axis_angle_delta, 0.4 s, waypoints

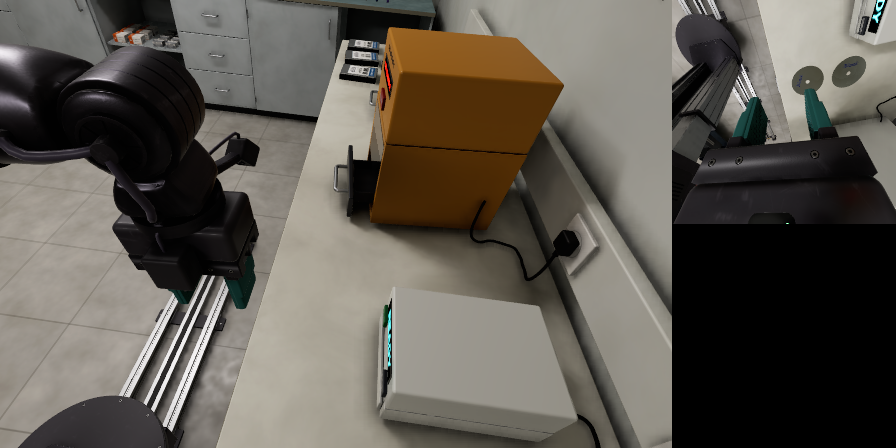R 99 -506 1141, 0 -9 -100, 1 -100 9, 48. Camera -90 -631 1441, 70 4 -71, 12 -99 7

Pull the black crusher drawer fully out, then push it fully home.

position: 15.8 -1.1 0.7; rotation: -0.98 -0.10 0.16 10.7; gripper: 2.6
